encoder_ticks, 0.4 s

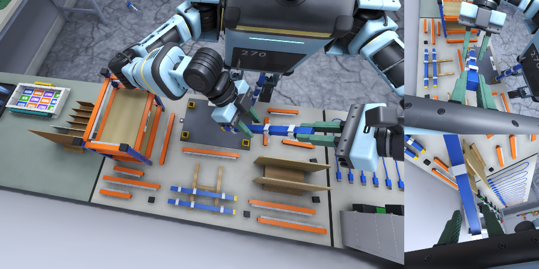R joints 109 40 -59 116 -85 72 7, 461 -48 361, 23 67 -71, -95 33 0, 38. L joints 118 25 -56 76 -57 96 -43, 496 52 447, -23 -67 -71, -95 33 0, 18. Torso joints 436. Base. Camera 671 -127 834, -33 -10 -94, -18 98 -5
3285,2502,1379,3372,1080,2870,2122,38,3394,2328,1410,2914,1394,3143,1555,18,436,0,0,2048

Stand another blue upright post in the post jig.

3339,2603,1396,3343,1179,3008,2023,38,3400,2312,1393,2977,1339,3162,1456,0,437,0,0,2048
